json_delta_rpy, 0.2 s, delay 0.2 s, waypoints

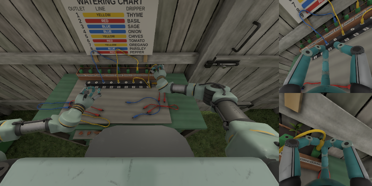R 745 -157 133, 99 0 -12, 0 -100 -4, 8, tips 0 -25 135, 5 0 135, -5 0 134. L 483 297 161, 97 -11 -22, -11 -99 1, 17, tips 0 34 146, 8 -4 147, -6 -3 146. Base. Head 0 53. Camera 101 1 631, 60 0 -80, 0 -100 0

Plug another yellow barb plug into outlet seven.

{"right": {"position": {"x": 1.3, "y": -0.6, "z": 1.3}, "rotation": {"roll": 0.0, "pitch": 0.7, "yaw": -0.2}, "grip": 0.00, "thumb": {"thumb_x": 0.0, "thumb_y": 2.4, "thumb_z": 5.8}, "index": {"index_x": -3.2, "index_y": 0.7, "index_z": 5.6}, "middle": {"middle_x": 4.0, "middle_y": 0.7, "middle_z": 5.6}}, "left": {"position": {"x": -0.1, "y": 0.2, "z": -0.5}, "rotation": {"roll": -0.3, "pitch": 0.7, "yaw": 0.4}, "grip": 0.11, "thumb": {"thumb_x": 0.0, "thumb_y": 0.4, "thumb_z": -0.8}, "index": {"index_x": -1.4, "index_y": 0.2, "index_z": -0.6}, "middle": {"middle_x": 0.5, "middle_y": 0.1, "middle_z": -0.1}}, "base": {"forward": 0.0, "left": 0.1, "turn_left": 0.0}, "head": {"pan": 0.1, "tilt": 0.0}}
